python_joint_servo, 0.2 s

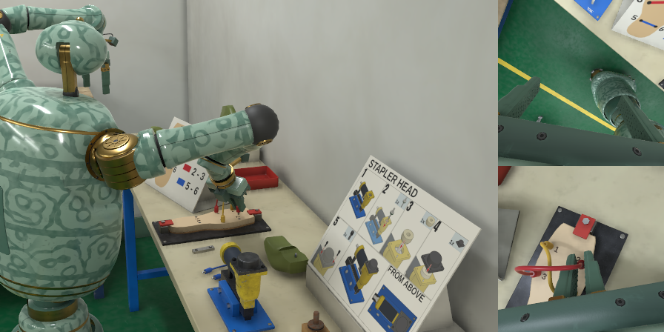R joints 119 32 -130 120 -149 60 -102, 527 -124 70, 53 14 -84, 24 -97 0, 11. L joints 11 131 6 103 163 -103 46, 404 428 332, 0 0 -100, 0 -100 0, 110. Torso joints 261. Base. Camera -658 -1495 861, 62 70 -35, 75 -66 1
right.servo_j([2.070, 0.552, -2.272, 2.091, -2.597, 1.043, -1.774])
right.gripper.move(0.011)
left.servo_j([0.185, 2.291, 0.097, 1.805, 2.849, -1.791, 0.798])
left.gripper.move(0.110)
torso.move(0.261)
base.move(0.000, 0.000, 0.000)

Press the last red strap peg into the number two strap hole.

right.servo_j([2.061, 0.551, -2.274, 2.088, -2.609, 1.043, -1.767])
right.gripper.move(0.000)
